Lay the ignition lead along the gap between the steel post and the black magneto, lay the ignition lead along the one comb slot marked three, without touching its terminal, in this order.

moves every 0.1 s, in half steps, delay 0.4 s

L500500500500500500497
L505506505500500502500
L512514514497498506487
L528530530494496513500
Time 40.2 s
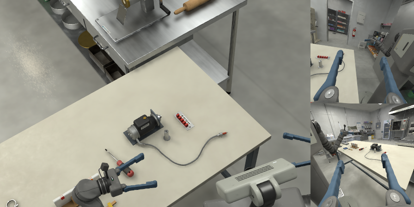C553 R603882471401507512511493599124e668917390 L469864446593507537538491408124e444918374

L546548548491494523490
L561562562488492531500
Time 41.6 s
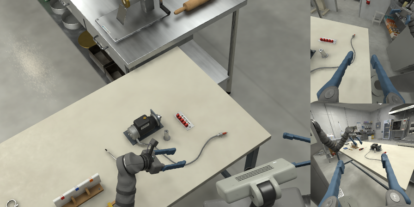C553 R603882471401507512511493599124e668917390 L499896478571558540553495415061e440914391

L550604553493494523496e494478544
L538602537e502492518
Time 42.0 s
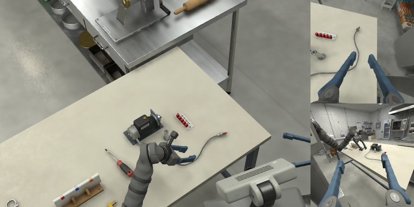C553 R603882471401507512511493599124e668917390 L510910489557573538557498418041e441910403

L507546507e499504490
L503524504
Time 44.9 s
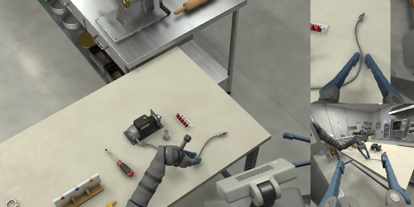C553 R603882471401507512511493599124e668917390 L516931495551577537559500419001e441910404

L497466508504504499500
L494432517506506499500
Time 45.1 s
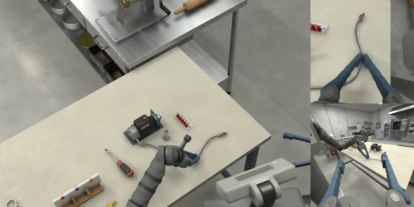C553 R603882471401507512511493599124e668917390 L516931495551577537559500419001e441910404

L491404525506508499500
L489382537508512499500e484452562
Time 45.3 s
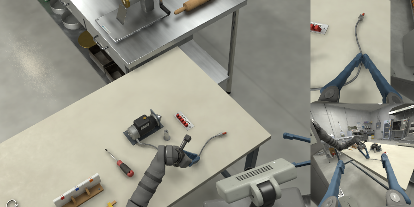C553 R603882471401507512511493599124e668917390 L516931495551577537559500419001e441910404

L487374543510514499500e487446569
L481376556512518498500e491442571
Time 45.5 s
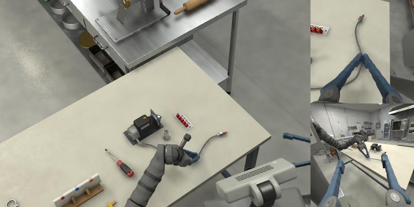C553 R603882471401507512511493599124e668917390 L516927496552577538558501418001e440908406

L475382569514520498500e495436572
L469396585516522498500e499434574
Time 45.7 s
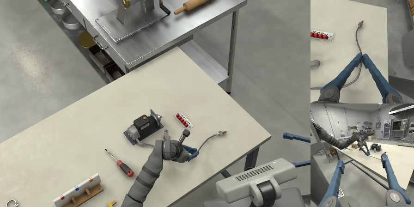C553 R603882471401507512511493599124e668917390 L515917498553576538555503417001e438904411

L466406594516524500500e505434573
L466420594516522500500
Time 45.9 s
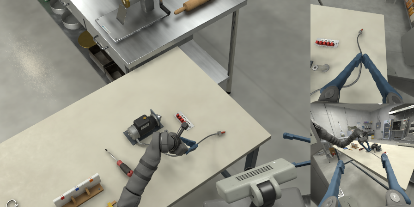C553 R603882471401507512511493599124e668917390 L514907502555574538552505415000e438900417

L467434588514520500500
L475452567512516500500
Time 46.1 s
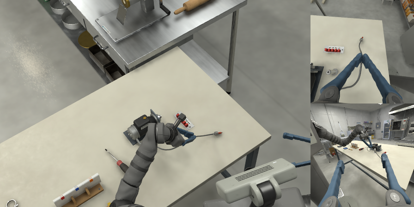C553 R603882471401507512511493599124e668917390 L511898509558573537546509412000e437894423

L482466548510510499500
L491480525506506499500
